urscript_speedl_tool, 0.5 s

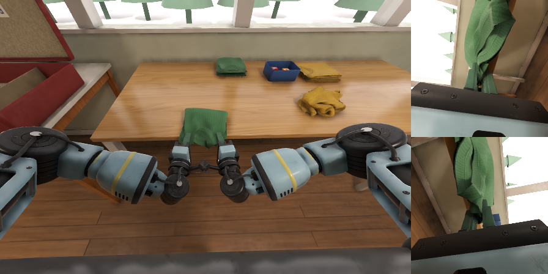R 52 411 348, -16 9 98, -1 -100 8, 11. L -68 409 345, 10 8 99, -1 100 -8, 10. Base. Head -1 50. Camera 419, 0 76 65, 100 0 0

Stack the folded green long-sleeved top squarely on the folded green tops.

speedl(in_tool([-0.001, 0.031, 0.003, 0.06, 0.00, -0.01]), a=5) # right
rq_move(243) # right
speedl(in_tool([-0.003, -0.033, 0.001, -0.06, 0.00, -0.01]), a=5) # left
rq_move(244) # left
set_base([0.000, 0.000, 0.000])
set_head([0.00, 0.00])
